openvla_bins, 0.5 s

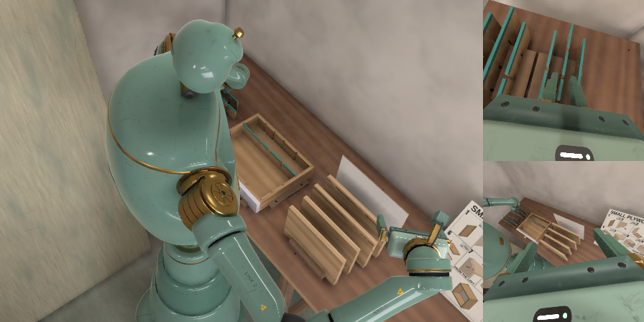R 367 141 1163, 11 -32 94, 99 16 -6, 110. L -108 -302 2073, -45 1 89, 78 -47 40, 22. Base. Camera 1566, 4 -60 -80

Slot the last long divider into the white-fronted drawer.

128 128 128 128 128 128 255 129 137 138 128 128 128 52 128 128 128
